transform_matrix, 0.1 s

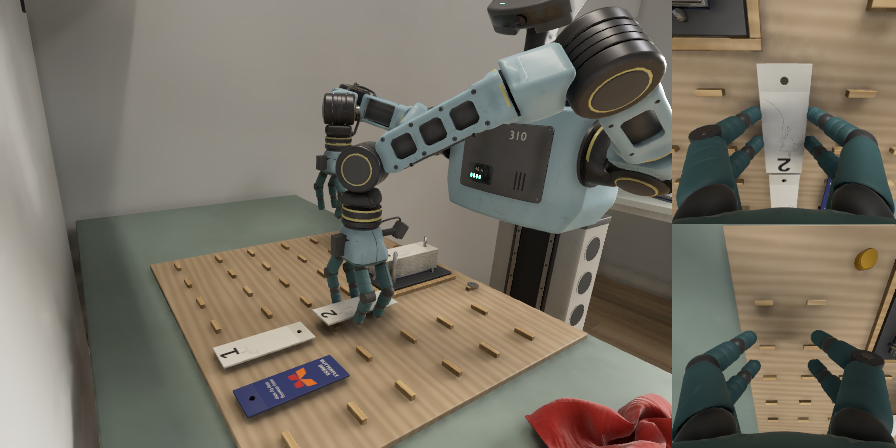R 345 -256 101, 0 0 -100, -2 100 0, 56, tips 19 -36 131, 19 36 131, -19 36 131, -19 -35 131. L 495 48 36, 0 0 -100, -1 100 0, 44, tips 19 30 131, 19 -30 131, -19 -30 131, -19 30 131. Base. Camera 837 515 357, -51 -80 -31, -85 53 3
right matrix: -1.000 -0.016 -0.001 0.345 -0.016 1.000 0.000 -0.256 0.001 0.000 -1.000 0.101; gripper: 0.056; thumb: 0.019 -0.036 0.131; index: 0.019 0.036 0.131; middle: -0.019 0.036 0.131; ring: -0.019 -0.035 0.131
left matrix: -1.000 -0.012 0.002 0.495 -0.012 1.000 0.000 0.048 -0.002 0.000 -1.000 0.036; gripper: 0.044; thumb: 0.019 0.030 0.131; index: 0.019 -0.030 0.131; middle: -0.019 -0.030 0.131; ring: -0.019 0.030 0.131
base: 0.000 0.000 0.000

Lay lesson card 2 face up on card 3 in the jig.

right matrix: -1.000 -0.016 0.000 0.345 -0.016 1.000 0.001 -0.256 0.000 0.001 -1.000 0.101; thumb: 0.019 -0.035 0.131; ring: -0.019 -0.036 0.131
left matrix: -1.000 -0.012 0.000 0.467 -0.012 1.000 0.000 0.035 0.000 0.000 -1.000 0.086; gripper: 0.030; thumb: 0.019 0.026 0.130; index: 0.019 -0.022 0.129; middle: -0.019 -0.022 0.129; ring: -0.019 0.023 0.129
